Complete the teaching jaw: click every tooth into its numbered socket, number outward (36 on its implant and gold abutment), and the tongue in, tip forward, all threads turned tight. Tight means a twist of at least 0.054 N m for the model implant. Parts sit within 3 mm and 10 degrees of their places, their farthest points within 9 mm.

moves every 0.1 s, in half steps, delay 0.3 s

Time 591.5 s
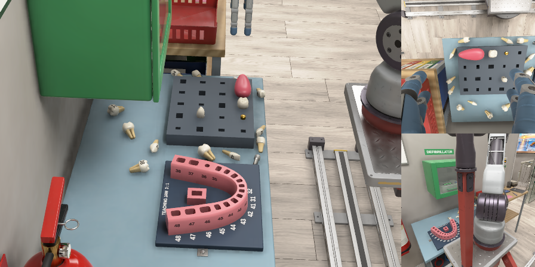C537 R534709662500600500496500400126t518426647i518574647m482574647r482426647e575580609

hold
R504486495
R508464490
R513436484
R516414476
R520398472
R523392471
R523390471
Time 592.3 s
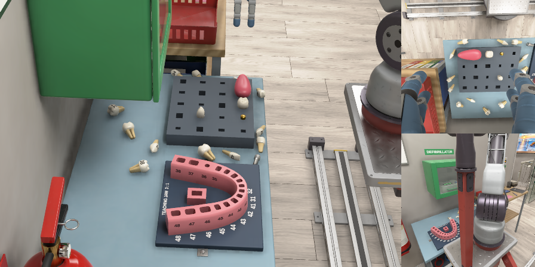C537 R536697659500600500496500400126t518426647i518574647m482574647r482426647e581573602

R523390471
R523392471
R523392471500500500500
R522396472
R520406474
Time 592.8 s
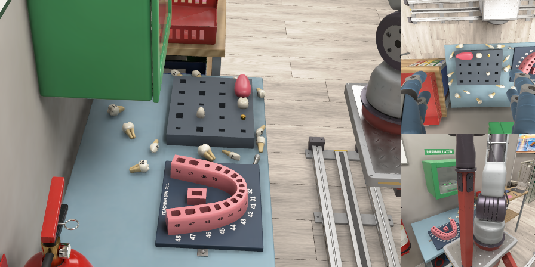C537 R543667651500600500496500400126t518426647i518574647m482574647r482426647e595562584

R514438482
R508480490
R503504497
hold
hold
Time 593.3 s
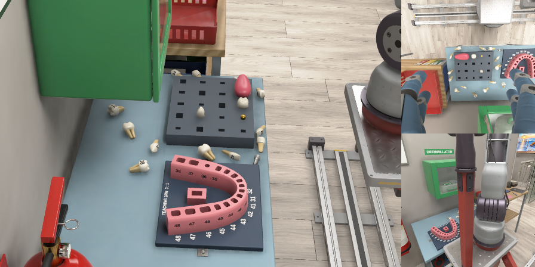C537 R547648645500600500496500400126t518426647i518574647m482574647r482426647e603558573

hold
B500498502
B500494507
B500488515
B500482523
B499476530
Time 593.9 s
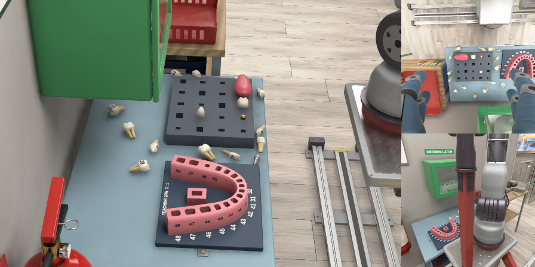C537 R547649645500600500497500400126t518426647i518574647m482574647r482426647e603558574

B499470537
B498463544
B496457550
B494452556
B491448561
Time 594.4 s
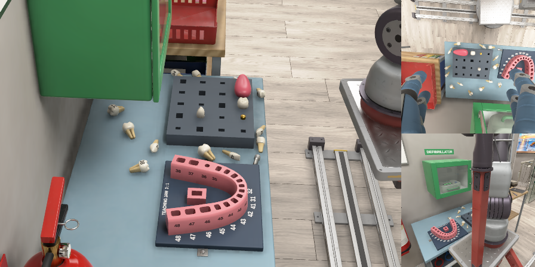C537 R537649645500600500509500400126t518426647i518574647m482574647r482426647e601558581

B488443566
B484439569
B479437572
B475435575
B472434577
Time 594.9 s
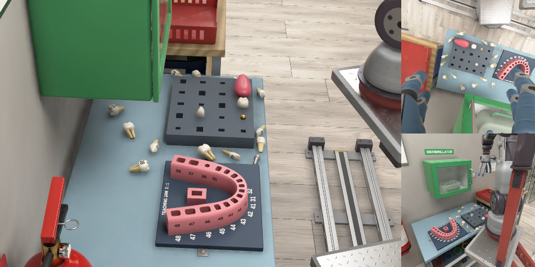C537 R524649643500600500531500405126t518426647i518574647m482574647r482426647e602558596

B467435578
B462438578
B460440577
B458443576
B455448574
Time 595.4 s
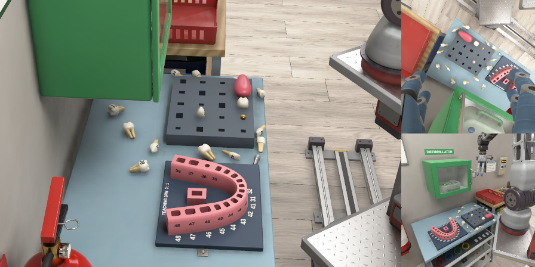C537 R519649641500600500557500418126t518426647i518574647m482574647r482426647e607558617

B454453571
B456458568
B457464564
B459470559
B462474553
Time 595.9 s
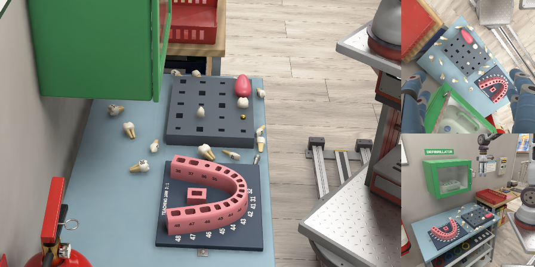C537 R525649638500600500577500436126t518426647i518574647m482574647r482426647e615558639

B466479547
B471483541
B476487535
B480491528
B486494520
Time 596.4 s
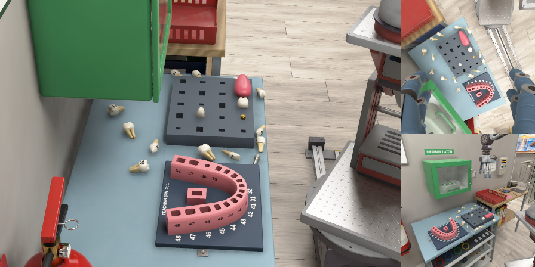C537 R535648635500600500588500452126t518426647i518574647m482574647r482426647e624558654

B491496512
hold
hold
hold
hold
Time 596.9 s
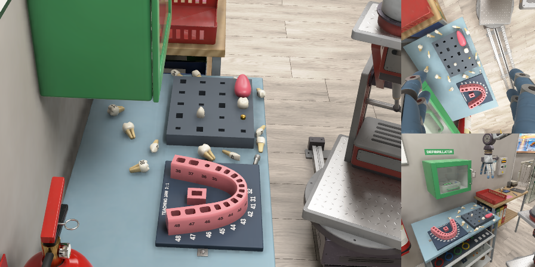C537 R540649634500600500591500458126t518426647i518574647m482574647r482426647e627558658

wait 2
R500502500
R499506497e500506496
R499512497e499512491
R499520497e501518487
R499524497e502524484
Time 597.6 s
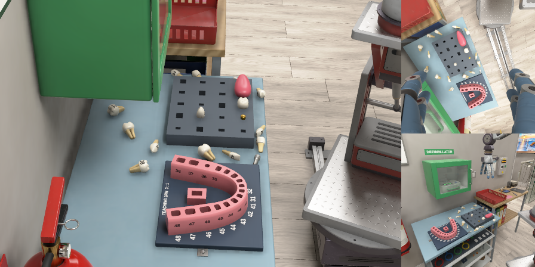C537 R540649634500600500591500458126t518426647i518574647m482574647r482426647e627559658

R497532497e502530479
R499538497e503536477
R500542500e503538477
R500548500e501540477
R499552502e500540478
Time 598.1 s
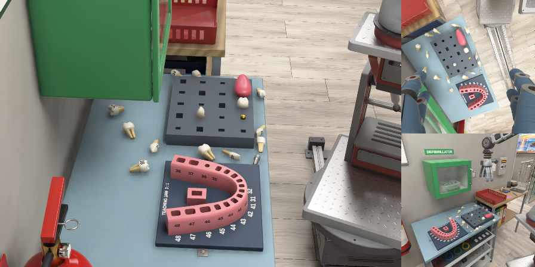C537 R539657633500600500591500458126t518426647i518574647m482574647r482426647e627566653

R500548500e502540479
R500540500e504540480
R502540501e504540480
R500540500e503540482
R500540500e501540481
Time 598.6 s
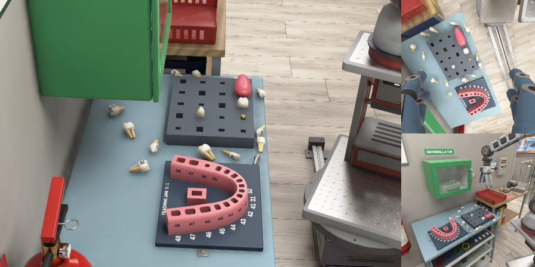C537 R539670633500600500591500458126t518426647i518574647m482574647r482426647e628577648

R499542502e501540483
R500540500e502540484
R502542501e502540484
R502540501e502540486
R499540502e502540486
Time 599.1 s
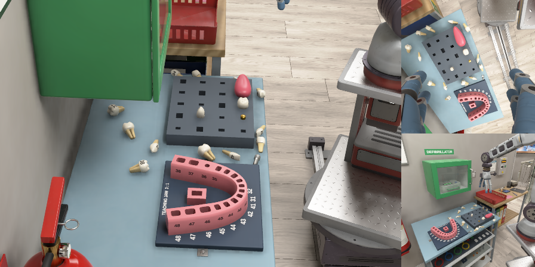C537 R539681633500600500591500458126t518426647i518574647m482574647r482426647e628588643

R499542502e500540485
R500542500e499540487
R500540500e501540487
R502540501e501540487
R501540503e500540489
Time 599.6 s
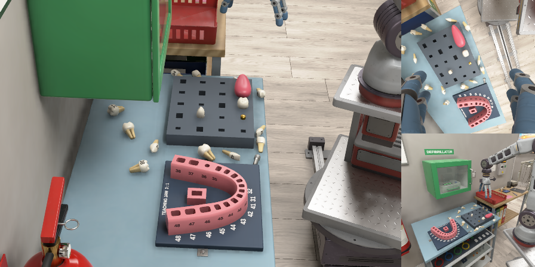C537 R539692633500600500591500458126t518426647i518574647m482574647r482426647e629598639

R499538502e500540489
R500540500e500540489
R500540500e502540490
R500542500e499540491
R502542501e499540491
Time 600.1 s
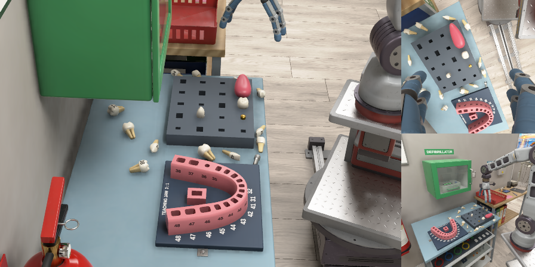C537 R540703633500600500591500458126t518426647i518574647m482574647r482426647e629609636

R502540501e501540492
R501542503e500540494
R500542500e499540493
R500538500e500540494
R500538500e500540494
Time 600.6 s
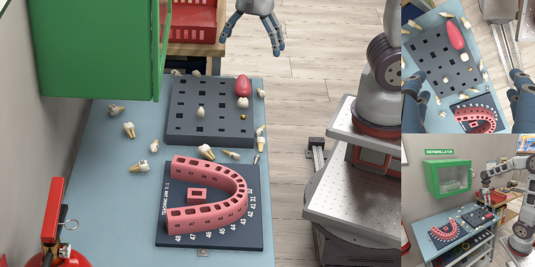C537 R540714633500600500591500458126t518426647i518574647m482574647r482426647e629620634

R499542502e500540496
R499542502e500540496
R502540501e500540496
R502538501e502540496
R500538500e501540498
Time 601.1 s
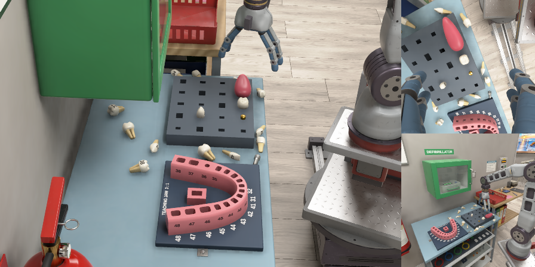C537 R540725634500600500591500458126t518426647i518574647m482574647r482426647e629631633

R500540500e501540498
R500542500e500540500
R499542502e500542500
R499540502e500542500
R500540500e502542501
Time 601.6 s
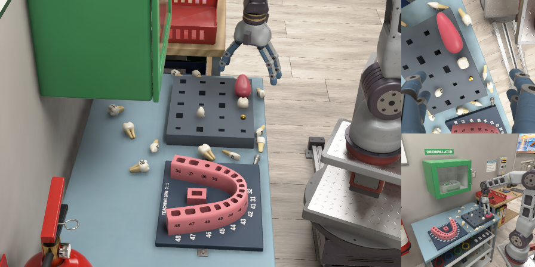C537 R540736634500600500591500458126t518426647i518574647m482574647r482426647e629642632

R500536500e502542501
R500532500e504542502
R500524500e504534502
R501518498e502524501
R500512500e500512500
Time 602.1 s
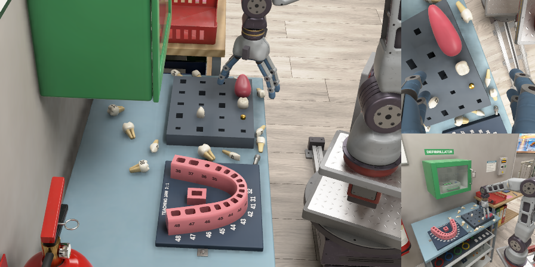C537 R540746634500600500591500458126t518426647i518574647m482574647r482426647e630653633

hold
hold
hold
R494496474500516500500t500503500i500497500m500497500r500503500
R486488444500536500500t500507500i500493500m500493500r500507500
R481480416500554500500t500510500i500490500m500490500r500510500
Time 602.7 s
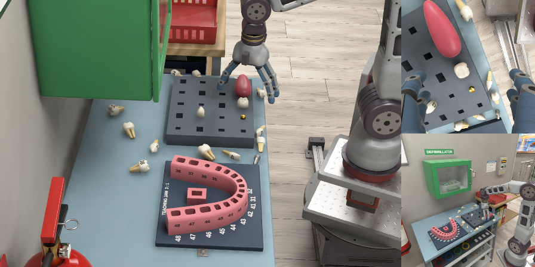C537 R540748634500600500591500458126t518426647i518574647m482574647r482426647e630656633

R476476397500568500500t500510500i500490500m500490500r500510500
R472474384498576499500t500509500i500490500m500490500r500510500
R471472382498578499500t500507500i500490500m500490500r500510500
R472472380497580501500t500505500i500489500m500489500r500511500
R472472380497580501500t500505500i500489500m500489500r500511500
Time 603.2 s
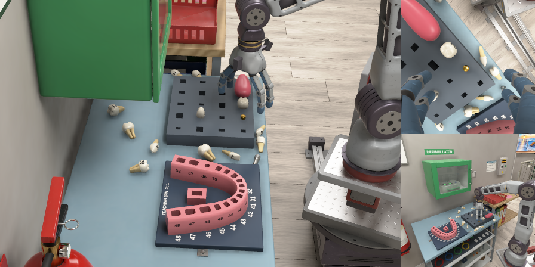C537 R535744614500600501564501423108t518438647i518562647m482562647r482438647e624657630

R471472382498580499500t500506500i500489500m500489500r500511500
R471474382498580499500t500507500i500496500m500496500r500504500
R474474385497576501500t500508500i500496500m500496500r500504500
R475476394497570501500t500505500i500500499m500500499r500500499
R480482418498556499500t500509499i500480497m500480497r500520497
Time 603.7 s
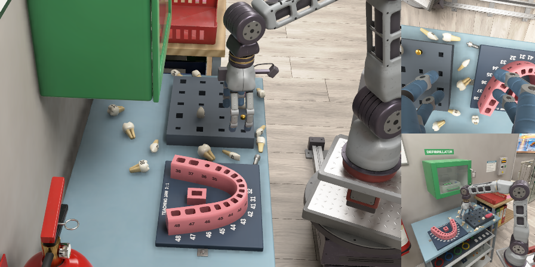C537 R528736582500600501496501400082t518448647i518546647m482546647r482454647e611659621

R486488444498538499500t500498500i500499500m500499500r500501500
R493492471497520501500t500499500i500502501m500502501
Rt500506499i500499500m500499500r500501500
Rt500503500i500503500m500503500r500497500
R501500503500500500500
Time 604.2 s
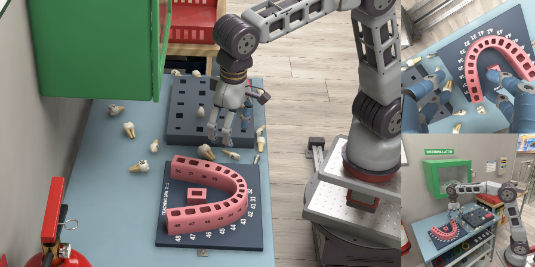C537 R523731560500600500448500414066t518455647i518537646m482537646r482463646e602663611

hold
R501502503500502500500t500502500i500497500m500497500r500503500
R503506508497518501500t500506500i500493500m500493500r500507500
R508510516493538501500t500510500i500489500m500489500r500511500
R516514524489560500500t500511500i500488500m500488500r500511500
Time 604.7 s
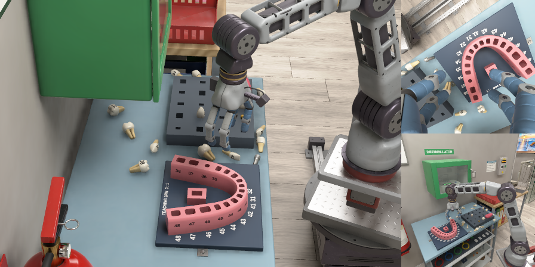C537 R523731560500600500447500415069t518457647i518542647m482542647r482458647e602663612

R522520531487574499500t500511500i500488500m500488500r500512500
R525522534486584498500t500511500i500490500m500493500r500510500
R527522533483586495500t500506500i500495500m500495500r500505500
R528522531482586492500t500501500m500498500
R527524529482586490500t500509497i500486496m500485496r500514496
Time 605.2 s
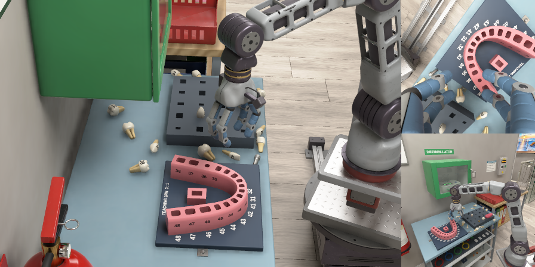C537 R527735565498600492413494450039t518472647i518527647m482527647r482473647e610660619

R528524527483586489500t500502500i500498500m500499500r500501500
R527524524482586486500t500505498i500493498m500494498r500506498
R526522522481586483500t500497502i500505502m500505502r500495502
R526522520480586481500t500498501i500504501m500503501
R525520519478584480500
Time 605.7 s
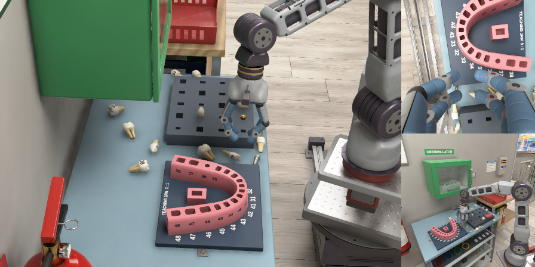C537 R534741573495598479404501529021t518480646i518517645m482518645r482482645e621657627

R524520516479582478500
R520520515478582474500
R518518514478582474500
R515518515477580471500
R515516515476580468500
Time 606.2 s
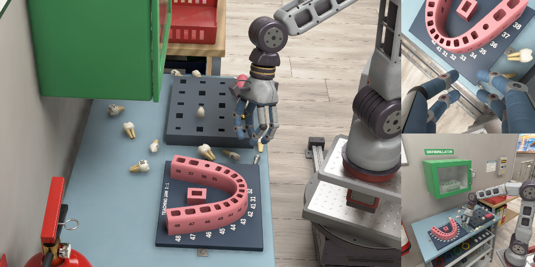C537 R541746577491594466455527585027t518478647i518521646m482522646r482478647e630656631

R513518516475578466500
R511516515476578464500
R508514518477576462500
R507514520475574461500
R507516520474574459500
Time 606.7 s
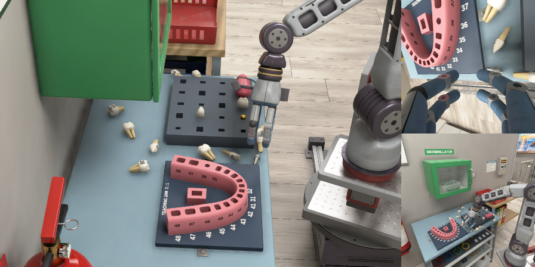C537 R544751581488588454533547582027t518478647i518522646m482522646r482478647e635656633

R504516521473572456500
R503516525473572456500
R502518527473570454500
R503516525473564454500
R501518524476554458500
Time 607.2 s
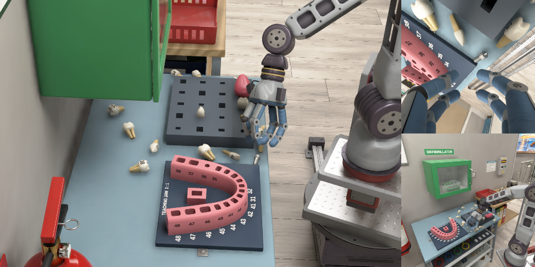C537 R546755586485581443590535526027t518478647i518522646m482522646r482478647e636656633

R499522517484536472500
R499526508493518486500
R501518503498508495500
hold
hold
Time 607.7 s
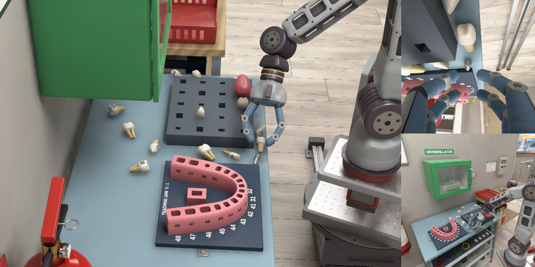C537 R546760592483574435597502476027t518478647i518522646m482522646r482478647e632656633

hold
R497508492
R494516484500498500500
R495520481
R494520482t500502500i500499500m500499500r500502500
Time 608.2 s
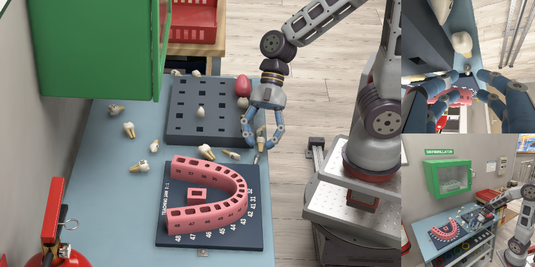C537 R546761592482574435596500474027t518478647i518522646m482522646r482478647e631656633

R494520482t500506500i500495500m500495500r500506500
R495518485t500509500i500492500m500492500r500509500
R499512491t500505500m500490500r500506500
R500508496t500506500i500495500m500495500r500506500
Rt500501500i500499500r500502500
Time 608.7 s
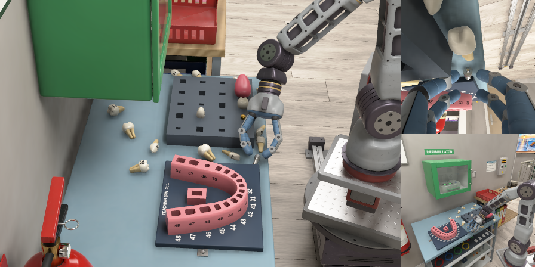C537 R544767587483574435597500475021t518482647i518519647m482519646r482481647e624657632

R500504500t500504498i500495498m500497498r500506498
Rt500505497i500493497m500495497r500506497
Rt500506498i500492498m500495498r500506498
hold
R500500500
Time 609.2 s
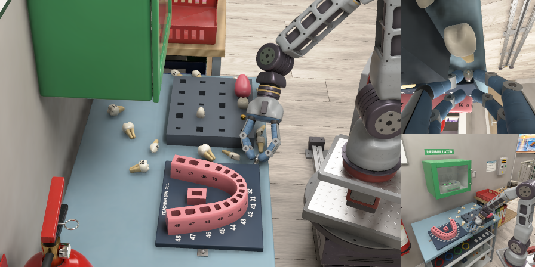C537 R544768586483574435597500475013t518487647i518515646m482511646r482489646e624657632

R500496500
R498482504504494506500
R495464511508484512500t500504499i500494498m500501501r500499500
R489454526516466524500
R484452539525446539500
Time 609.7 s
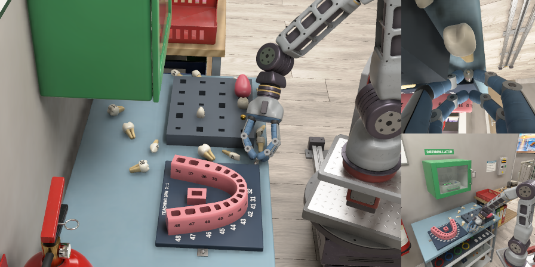C537 R544767586483574435597500475012t518487647i518515647m482508644r482493645e625657632

R482456549529434545500
R480466552532430544500
R479478556532428542500
R478488558531426541500
R476494557530422536500
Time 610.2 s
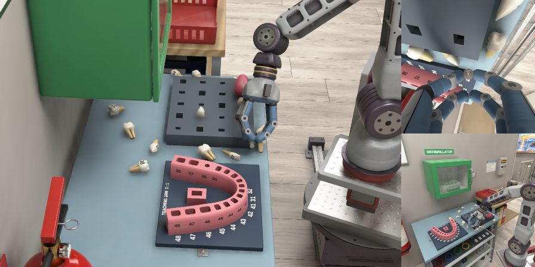C537 R541756596486581444593531521012t518487647i518515647m482509645r482492645e631656633

R475498559529422534500t500505498i500493498m500499499r500501500
R474502563528420531500i500492497m500498499r500502499
R471502564526420530500
R469502563528418527500
R467502564527416524500
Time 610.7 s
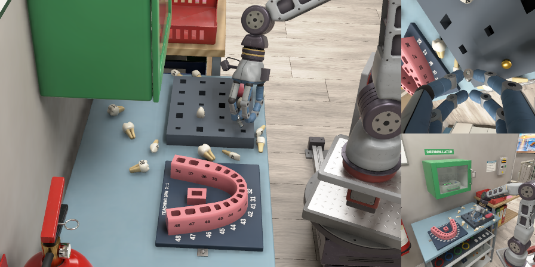C537 R534753612490590459541542581012t518487647i518515647m482509645r482493645e626657633

R464502565526416522500
R464502565525416519500
R463500563524414514500
R459500563523412512500
R457498562522412509500
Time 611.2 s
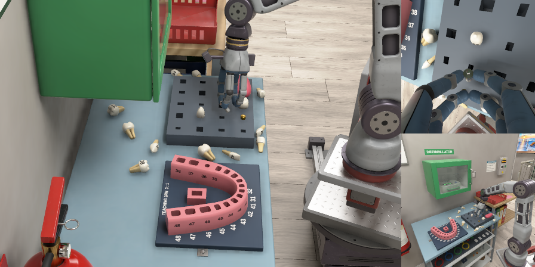C537 R526754630494596474462521590012t518487647i518515647m482508645r482493644e615658635

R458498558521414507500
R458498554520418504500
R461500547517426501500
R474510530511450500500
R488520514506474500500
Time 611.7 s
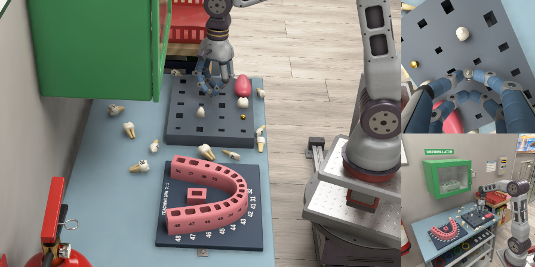C537 R515754647498600491407502536012t518487647i518515647m482508645r482493644e603661638

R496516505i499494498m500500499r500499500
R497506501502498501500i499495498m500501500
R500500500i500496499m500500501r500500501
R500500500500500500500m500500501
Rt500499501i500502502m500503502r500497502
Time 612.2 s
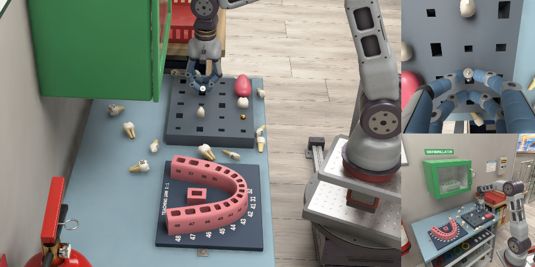C537 R510757653500600498400500505005t518490646i518511645m482508644r482493644e598663639

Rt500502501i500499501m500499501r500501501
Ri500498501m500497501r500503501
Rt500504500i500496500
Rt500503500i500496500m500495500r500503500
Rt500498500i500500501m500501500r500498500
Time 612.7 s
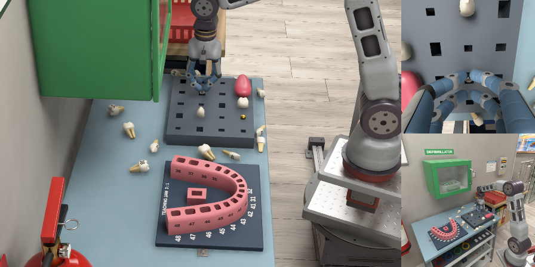C537 R510757653500600498400500505002t518492646i518510646m482509646r482492646e598663639

Rt500494500i500504500m500504499r500494499
Rt500491500i500507500m500508500r500491500
Rt500489500i500510500m500511500r500489500
Rt500489500i500512500m500512500r500488500
Rt500492500m500509500
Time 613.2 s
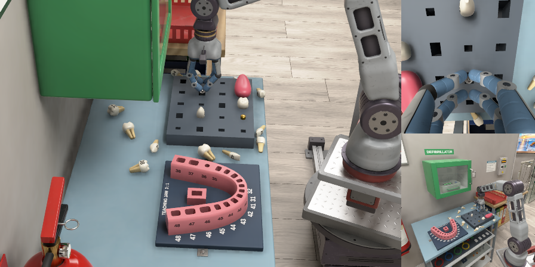C537 R510757653500600498400500505006t518489647i518511647m482511646r482489646e598663639

hold
hold
R500498500
R500484500
R500468500
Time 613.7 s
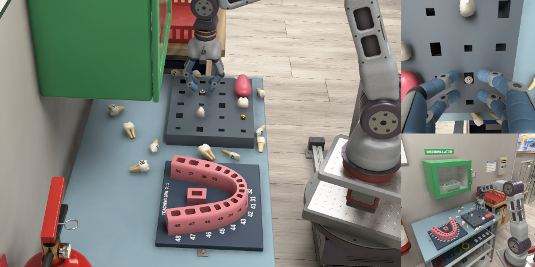C537 R510757653500600498400500505029t518477647i518523647m482523647r482477646e598663639

R500460500
R500462500
R500474500
hold
hold
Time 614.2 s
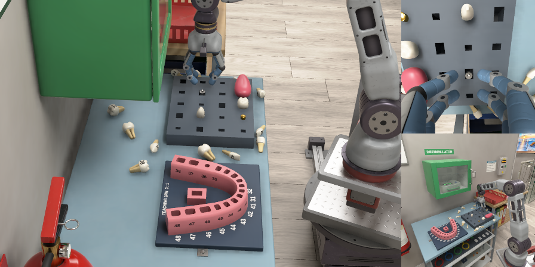C537 R510749653500600498400500505030t518477647i518523647m482523647r482477646e600662638

hold
Rt500498500i500502500m500502500r500498500
Rt500488503i500512503m500512503r500488503
Rt500471504i500529504m500529504r500471504
Rt500459501i500542501m500542501r500458501
Rt500463497i500539497m500539497r500461497
Rt500477496
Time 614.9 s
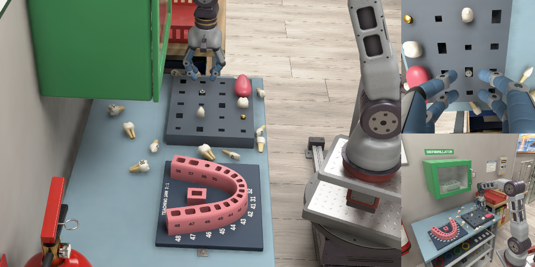C537 R510748653500600498400500505043t518470649i518529649m482529649r482471648e600662638

hold
hold
hold
R502518516t500501500r500500499
R503538529503500499500t500510500i500497500m500497500r500504500
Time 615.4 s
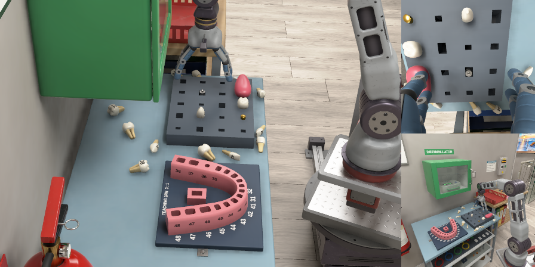C537 R510748653500600498400500505126t518427647i518573647m482573647r482427647e600662638

R501546529t500512500i500493500m500493500r500507500
R501540518t500510499i500490499m500490499r500510500
R501524507502500501500t500507499i500490499m500490499r500510500
Rt500505500i500490500m500490500r500510500
R500500500t500505500i500490500m500490500r500510500
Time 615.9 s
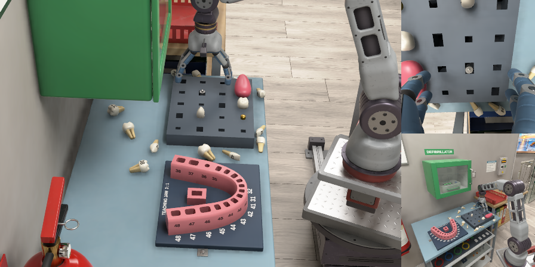C537 R510755658501600499400501505115t518437647i518568647m482568647r482432647e597663640

Rt500504500i500489500m500489500r500511500
Rt500505500i500489500m500489500r500511500
Rt500506500i500489498m500489498r500512497
Rt500507500i500489493m500489493r500512492
Rt500508500i500489489m500489489r500511488
